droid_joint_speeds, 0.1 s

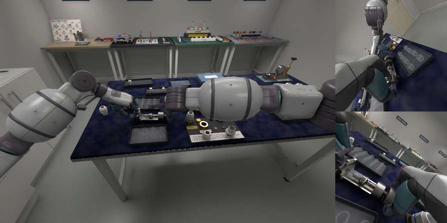R joints 119 35 -98 110 37 -75 87, 786 -28 30, 13 -1 -99, 99 -2 13, 31, tips 23 17 153, 23 84 154, 9 54 89. L joints 81 45 -37 99 90 -72 -59, 770 180 60, 27 -12 -95, -1 99 -13, 18, tips 21 -32 153, 23 -85 155, 9 -55 93. Torso joints 305. Base. Head -1 40. Camera 252 -3 504, 76 -2 -64, -2 -100 0

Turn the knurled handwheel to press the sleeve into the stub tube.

[0.05, -0.25, 0.21, -0.85, 1.60, -0.15, -0.99, 1.00, 0.002, 0.011, -0.005, 0.001, -0.012, -0.002, 0.000, 0.001, -0.017, -0.01, -0.01, -0.01, -0.01, -0.01, 0.01, -0.01, 0.89, 0.000, 0.000, 0.000, 0.000, 0.000, 0.000, 0.000, 0.000, 0.000, 0.010, 0.000, 0.000, 0.00, 0.00, 0.00]
